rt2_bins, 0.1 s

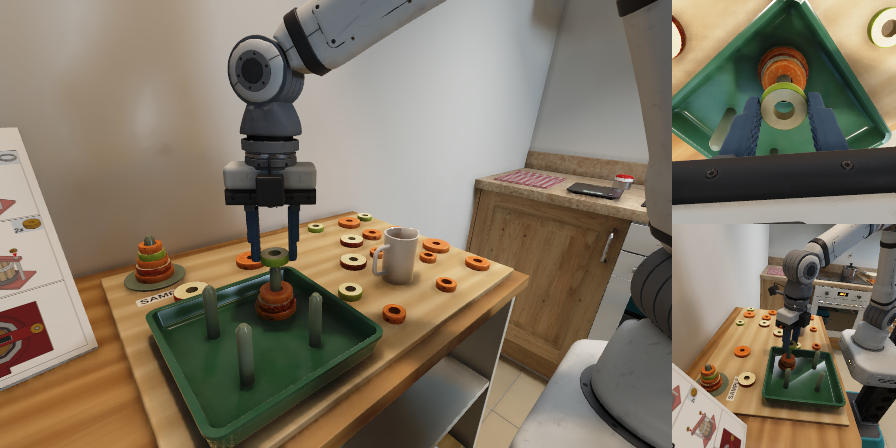R 474 291 114, -1 0 -100, -56 -83 1, 39. Base. Camera 120 501 306, 69 -63 -34, -66 -75 4

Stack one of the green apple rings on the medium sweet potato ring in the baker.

0 128 128 121 128 128 128 168 128 128 128
